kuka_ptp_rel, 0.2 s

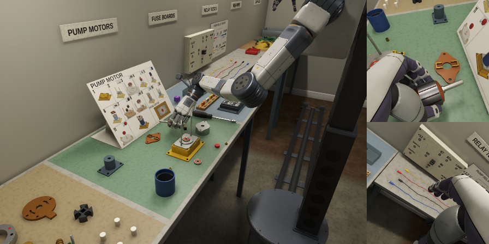R joints -47 65 93 129 93 -98 14, 306 -469 494, 0 0 -100, 100 0 0, 96, tips 15 -12 123, 21 106 124, 4 106 125, -13 107 122, -28 104 102. L joints 28 33 -50 82 -1 -94 150, 560 357 58, 46 12 -88, 24 -97 0, 38, tips 16 -21 124, 20 -75 125, 3 -74 125, -13 -68 122, -27 -69 109. Torso joints 898. Camera 5 1210 608, 44 -76 -48, -86 -51 0

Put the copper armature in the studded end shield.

L: GRIP(23.5)
